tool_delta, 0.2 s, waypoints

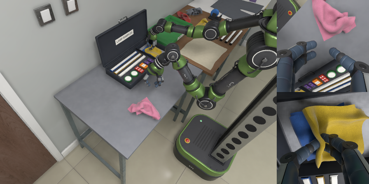R 152 918 1234, 2 100 -2, 77 -3 -63, 0, tips 0 -12 145, 12 3 147, -12 4 147. L 124 769 696, 0 100 0, -99 0 -12, 24, tips 0 21 145, 12 -20 146, -12 -20 146. Base. Camera 1761, 4 77 63, 100 -5 0

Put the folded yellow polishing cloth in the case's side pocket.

R499494509500500500500t500512495i500489495m500489495 L500500500500500500501t500501500i500499500m500499500 B500500500
